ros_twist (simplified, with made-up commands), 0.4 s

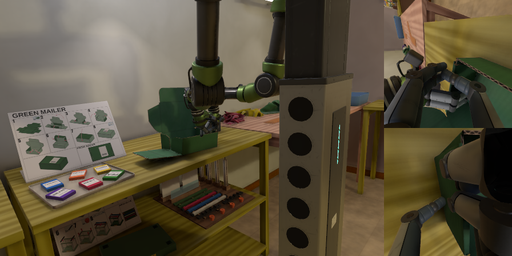R 488 -194 32, 5 48 -88, 9 87 48, 6, tips 0 -12 143, 12 11 145, -12 12 146. L 436 -197 90, 1 -79 -61, 2 61 -79, 0, tips 0 -4 139, 12 -10 147, -12 -11 147. Base. Camera -368 765 373, 69 -69 -21, -72 -70 -7

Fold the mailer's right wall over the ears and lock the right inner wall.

right_twist: {linear: {x: -0.001, y: 0.000, z: 0.001}, angular: {x: 0.00, y: 0.00, z: 0.00}}
right_gripper: {position: 0.000}
right_thumb: {thumb_x: 0.000, thumb_y: -0.004, thumb_z: 0.001}
right_index: {index_x: 0.000, index_y: 0.008, index_z: 0.003}
right_middle: {middle_x: 0.000, middle_y: 0.006, middle_z: 0.003}
left_twist: {linear: {x: 0.000, y: 0.011, z: -0.011}, angular: {x: 0.00, y: 0.00, z: 0.00}}
left_gripper: {position: 0.035}
left_thumb: {thumb_x: 0.000, thumb_y: 0.022, thumb_z: 0.001}
left_index: {index_x: 0.000, index_y: 0.000, index_z: 0.000}
left_middle: {middle_x: 0.000, middle_y: 0.000, middle_z: 0.000}
cmd_vel: {linear: {x: 0.000, y: 0.000}, angular: {z: 0.000}}
